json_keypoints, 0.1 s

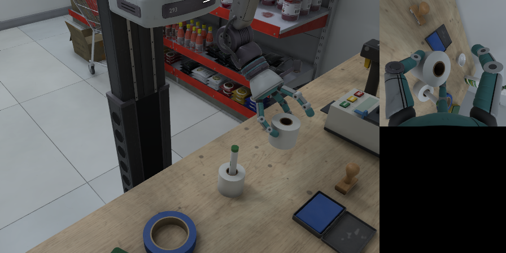R 506 13 181, 77 2 -63, 34 -85 39, 80, tips 0 -41 123, 51 30 123, -35 20 126. Camera 804 -549 627, -59 53 -61, 66 75 0
{"arm": {"points": [413.0, 10.7, 257.2, 488.7, 55.5, 161.5, 523.0, -29.7, 201.0], "thumb": [0.0, -40.7, 122.6], "index": [51.5, 29.7, 123.3], "middle": [-34.6, 20.0, 125.5]}}

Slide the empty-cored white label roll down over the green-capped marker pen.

{"arm": {"points": [401.1, -17.8, 273.7, 482.3, 13.7, 180.8, 505.1, -61.3, 214.5], "thumb": [0.0, -18.5, 117.7], "index": [51.8, 29.7, 123.2], "middle": [-10.2, 5.9, 118.6]}}
